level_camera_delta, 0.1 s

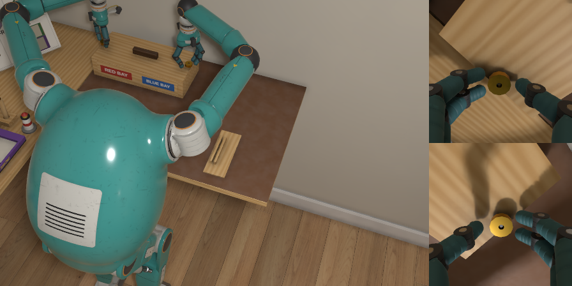R -46 1239 1473, 1 100 0, 87 -1 50, 37, tips 0 -29 146, 12 26 147, -12 25 147. L -374 1240 1586, 0 100 0, 41 0 -91, 34, tips 0 26 145, 12 -26 146, -12 -25 146. Base. Camera 1349, 3 75 66, 100 -4 0

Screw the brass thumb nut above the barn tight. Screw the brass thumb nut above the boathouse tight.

R501501500499445501498t500502499i500500500m500500500 L500501500500443500501t500500500i500499500m500500500 B500500500
